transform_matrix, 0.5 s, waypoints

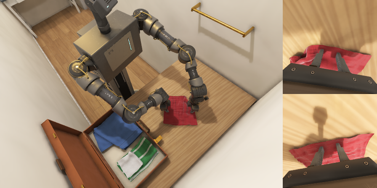R 460 38 795, 22 14 -97, -54 84 0, 41. L 606 148 794, -3 -3 -100, 67 -74 0, 41. Base. Camera 749 -359 1927, -41 28 -87, 74 66 -14
right matrix: -0.813 -0.539 0.219 0.460 -0.521 0.842 0.139 0.038 -0.259 -0.001 -0.966 0.795; gripper: 0.041
left matrix: 0.737 0.675 -0.035 0.606 0.674 -0.738 -0.033 0.148 -0.048 0.001 -0.999 0.794; gripper: 0.041
base: 0.000 0.000 0.000

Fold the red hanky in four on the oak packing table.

right matrix: -0.815 -0.538 0.218 0.460 -0.520 0.843 0.136 0.038 -0.257 -0.002 -0.966 0.792
left matrix: 0.734 0.677 -0.042 0.606 0.677 -0.736 -0.031 0.148 -0.052 -0.006 -0.999 0.790; gripper: 0.035
